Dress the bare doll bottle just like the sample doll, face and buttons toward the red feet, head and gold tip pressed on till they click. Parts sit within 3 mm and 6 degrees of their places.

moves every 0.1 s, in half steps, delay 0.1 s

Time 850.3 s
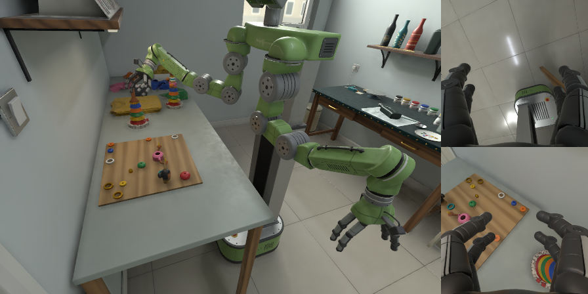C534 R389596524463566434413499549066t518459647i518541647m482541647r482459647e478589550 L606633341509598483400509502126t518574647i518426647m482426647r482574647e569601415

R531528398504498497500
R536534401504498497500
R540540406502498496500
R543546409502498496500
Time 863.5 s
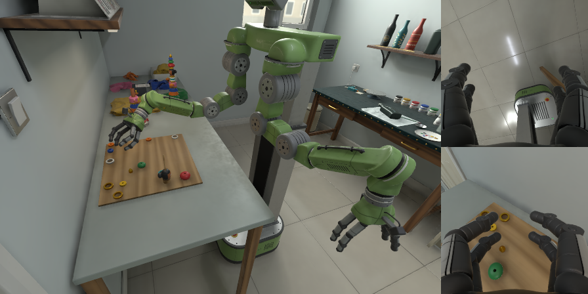C534 R394627443457551425413501550046t518469646i518531646m482531647r482469647e488614523 L606633340509598483400509502126t518574647i518426647m482426647r482574647e569600415

R521538400493500505500
R519538399493500505500
R521538400493500505500
R519536403
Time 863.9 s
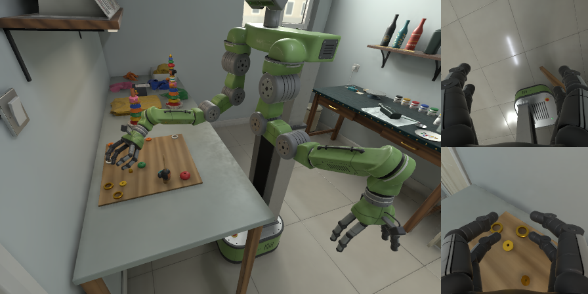C534 R398636421456546423413500550046t518469646i518531646m482531647r482469647e488615515 L606633340509598483400509502126t518574647i518426647m482426647r482574647e569600415

R518534414495500504500
R513524434495500504500
R510516457496500503500
R504506480
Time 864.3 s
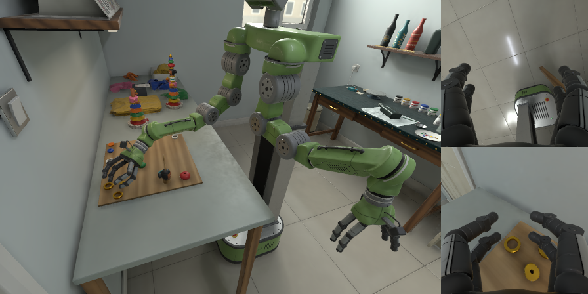C534 R401642405455543422413499550046t518469646i518531646m482531647r482469647e486615506 L606633340509598483400509502126t518574647i518426647m482426647r482574647e569600415

hold
hold
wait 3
R500496504
hold
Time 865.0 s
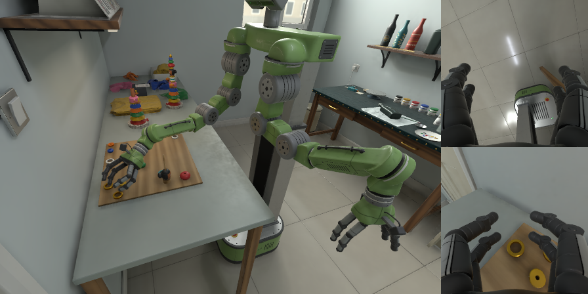C534 R401643402455542421413500550046t518469646i518531646m482531647r482469647e486614504 L606633340509598483400509502126t518574647i518426647m482426647r482574647e569600415

hold
hold
R501510503
R501524503
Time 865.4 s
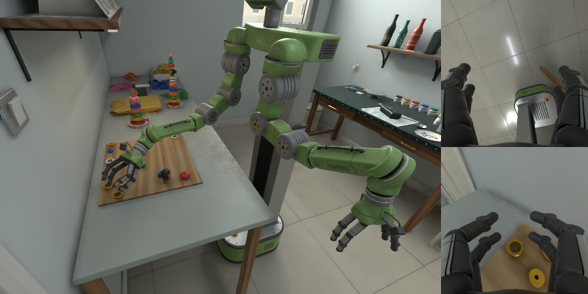C534 R401643402455542421413500550046t518469646i518531646m482531647r482469647e486614505 L606633341509598483400509502126t518574647i518426647m482426647r482574647e569600415

R501536503
R501542503
R501538503
R501526503t500503500i500498500m500497500r500503500
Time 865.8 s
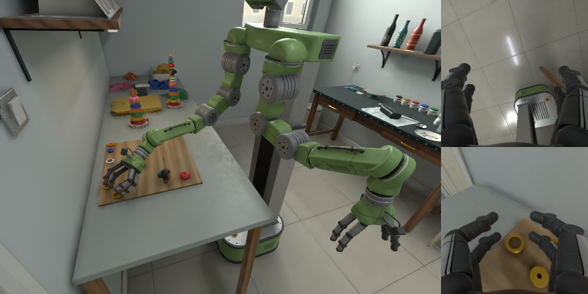C534 R401650402455542421413500549046t518469646i518531646m482531647r482469647e485616504 L606633340509598483400509502126t518574647i518426647m482426647r482574647e569600415

R502518501t500508500i500492500m500492500r500508500
R502516501t500503500i500498500m500498500r500502500
R501508503t500503499i500495499m500494499r500506499
Rt500503499i500496499m500495499r500506499
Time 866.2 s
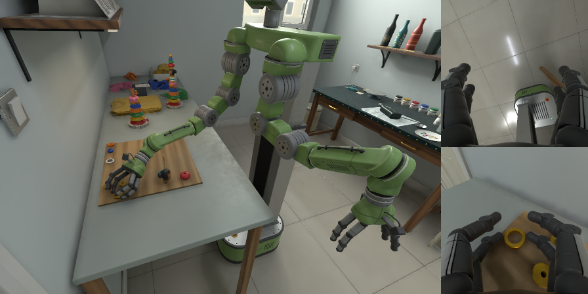C534 R401655402455542421413500550037t518474646i518527646m482526647r482474647e485617504 L606633340509598483400509502126t518574647i518426647m482426647r482574647e569600415

Ri500495500m500494499
Ri500496500r500506499
hold
hold
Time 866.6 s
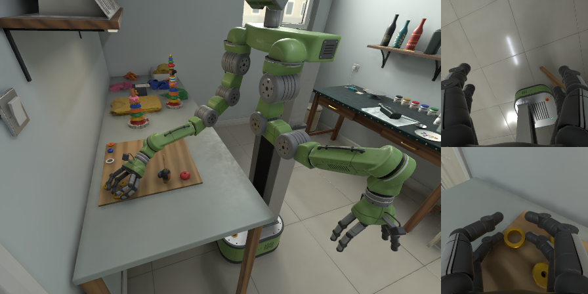C534 R401655402455542421413500550030t518477646i518522646m482525646r482474647e485617504 L606633341509598483400509502126t518574647i518426647m482426647r482574647e569600415

R501496503
R501490503
R501482503
R501476503
R502472501
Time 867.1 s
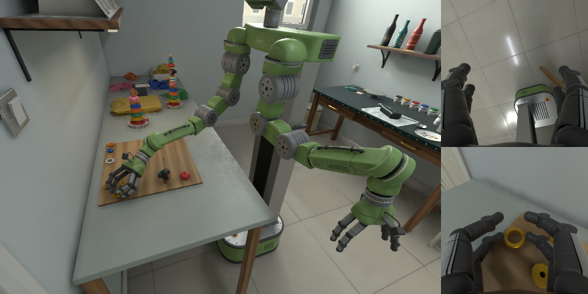C534 R401654402455542421413500550029t518477646i518522646m482525646r482475647e485617504 L606633340509598483400509502126t518574647i518426647m482426647r482574647e569600415

R502470501
R501480503
R501492503
hold
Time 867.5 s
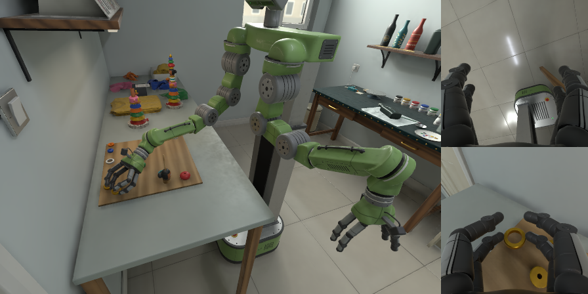C534 R401648402455542421413500550029t518477646i518522646m482525646r482475647e485616504 L606633340509598483400509502126t518574647i518426647m482426647r482574647e569600415

hold
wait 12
R497488514500504500500
R493476530500512500500
R487460552500522500500e523506524
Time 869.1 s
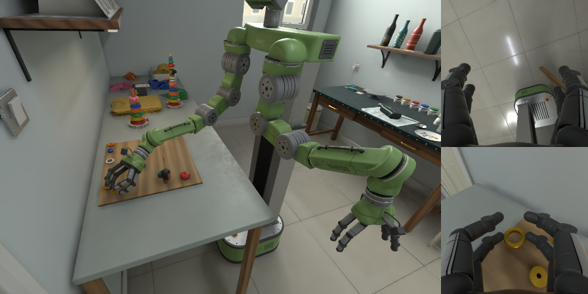C534 R401648402455542421413500550029t518477646i518522646m482525646r482475647e486616505 L606633340509598483400509502126t518574647i518426647m482426647r482574647e569600415

R482448570500528500500e527508531
R477440583498532499500 Le502508496
R476438590498536499500
R477440592500538500500
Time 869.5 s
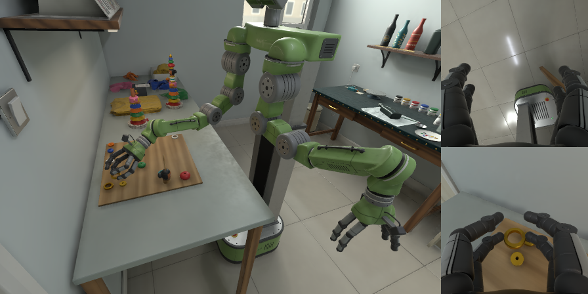C534 R397638417441542431424500565029t518477646i518522646m482525646r482475647e491617511 L606633341509598483400509502126t518574647i518426647m482426647r482574647e569600415

R476442594502536501500
R477446597500536500500
R478446598500536500500
R480448599500534500500
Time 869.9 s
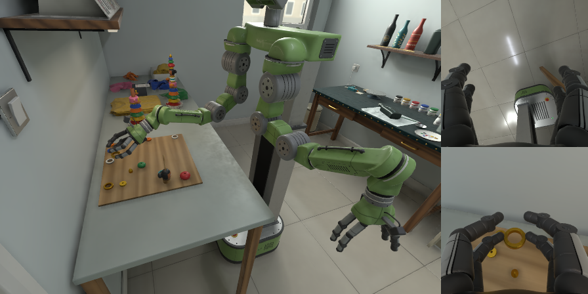C534 R391626437425542449444501583029t518477646i518522646m482525646r482475647e496616517 L606633340509598483400509502126t518574647i518426647m482426647r482574647e569601415

R481452601500534500500
R483456602502534501500
R483458602502532501500
R482460604500532500500
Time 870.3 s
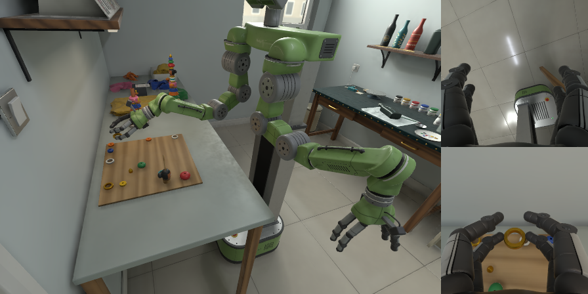C534 R387616458415542468465500594029t518477646i518522646m482525646r482475647e499615521 L606633341509598483400509502126t518574647i518426647m482426647r482574647e569601415

R484462608500532500500
R487466607500530500500
R487468607500528500500
R486470609502528501500
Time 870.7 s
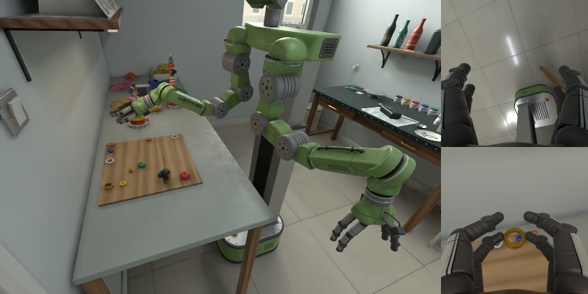C534 R384608480410542487486501599029t518477646i518522646m482525646r482475647e500614525 L606633341509598483400509502126t518574647i518426647m482426647r482574647e569601415

R488472610502530501500
R488472610500530500500
R488472610501528498500
R488472610501528498500
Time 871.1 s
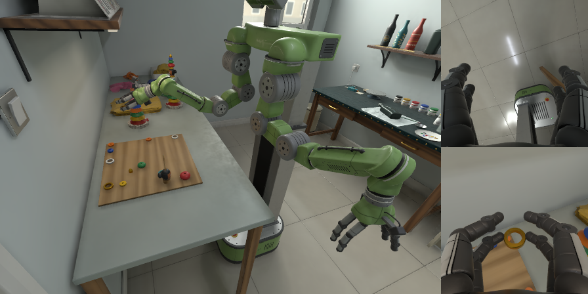C534 R381603500409542503503500600029t518477646i518522646m482525646r482475647e499612528 L606633340509598483400509502126t518574647i518426647m482426647r482574647e569601415

R488472610500528500500
R488474610500528500500
R489474608500528500500
R486476609502530501500
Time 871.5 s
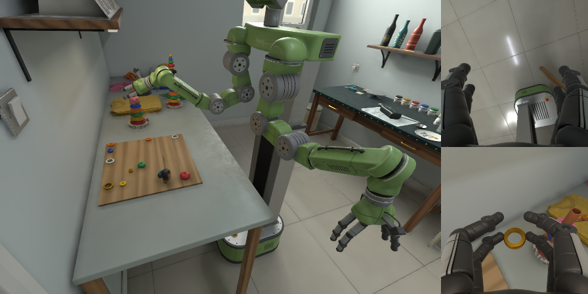C534 R378597523412542520523501597029t518477646i518522646m482525646r482475647e496610530 L606633341509598483400509502126t518574647i518426647m482426647r482574647e569601415

R484482608502530501500
R482494604500530500500
R482502595500530500500
R485506574500524500500
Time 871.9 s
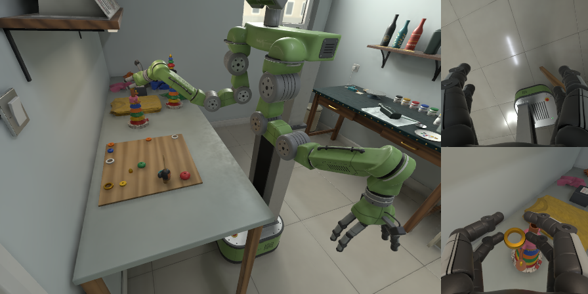C534 R375593549419542541545501589029t518477646i518522646m482525646r482475647e490608533 L606633341509598483400509502126t518574647i518426647m482426647r482574647e569601415

R489508549500516500500
R495504525
hold
hold
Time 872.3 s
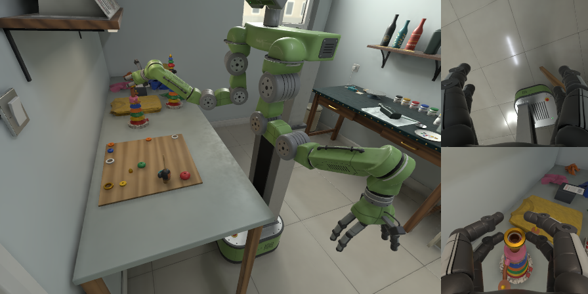C534 R372594561425543550556501583029t518477646i518522646m482525646r482475647e486606535 L606633341509598483400509502126t518574647i518426647m482426647r482574647e569601415

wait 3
R502500501
hold
hold
R501500503
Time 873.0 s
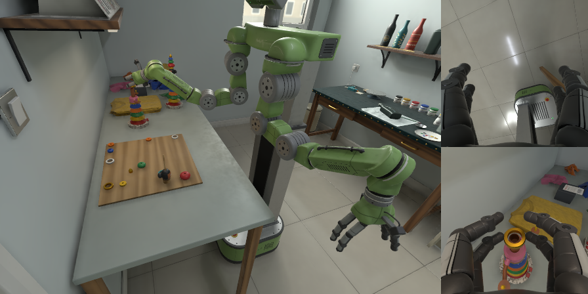C534 R372594561425542550556500583029t518477646i518522646m482525646r482475647e486607535 L606633341509598483400509502126t518574647i518426647m482426647r482574647e569601415

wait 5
R497506505
R492512510
R493512508
R497512505
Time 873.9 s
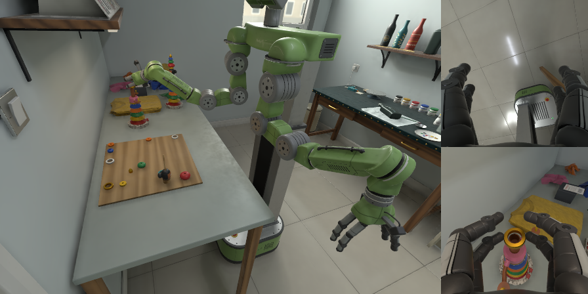C534 R372595561425542550556500583029t518477646i518522646m482525646r482475647e485607535 L606633341509598483400509502126t518574647i518426647m482426647r482574647e569601415

R501512503
R502512501
R502514501
R502520501
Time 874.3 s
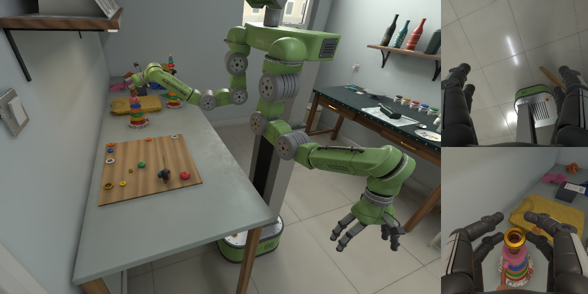C534 R371598562425542551556500583029t518477646i518522646m482525646r482475647e486608535 L606633341509598483400509502126t518574647i518426647m482426647r482574647e569601415

R501524503
R501526503
R503530504
R504532502
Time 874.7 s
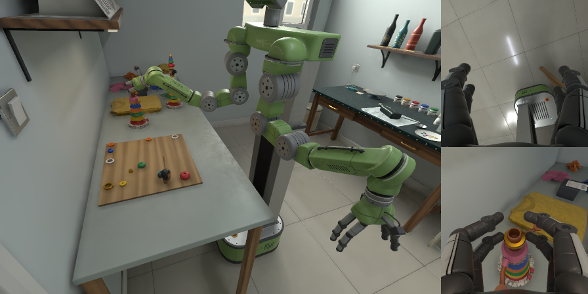C534 R371603562425542550556500583029t518477646i518522646m482525646r482475647e487610535 L606633341509598483400509502126t518574647i518426647m482426647r482574647e569601415

R502528501t500498500i500503500m500498499r500502499
R502520501t500493501i500508501m500504500r500497500
R501510503t500491501i500511501m500507500r500493500
Rt500492501m500508500r500492500
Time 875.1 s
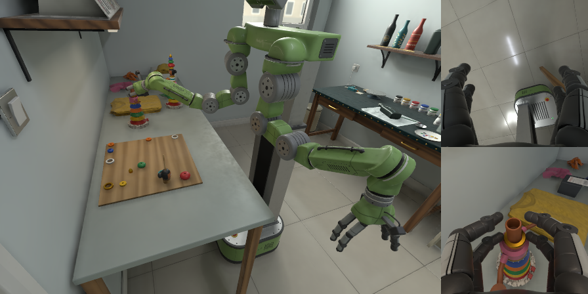C534 R371609562425542551556500583033t518475646i518524646m482526646r482474646e489612535 L606633341509598483400509502126t518574647i518426647m482426647r482574647e569601415

Rr500494500
Rm500503500r500497500
R504496500
R511486497
